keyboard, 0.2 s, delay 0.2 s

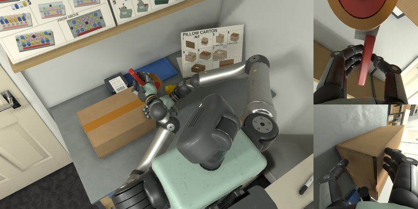R -17 1139 694, -72 61 -32, -55 -79 -27, 88, tips 0 -54 145, 23 52 147, 0 52 146, -23 52 147. L -81 915 758, -41 17 90, -74 51 -43, 17, tips 0 19 144, 23 -14 145, 0 -16 146, -23 -18 146. Camera 1258, 0 83 56, 100 -1 0

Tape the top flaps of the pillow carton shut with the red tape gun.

R> x15 L> a4 s2 k4 j6 x15
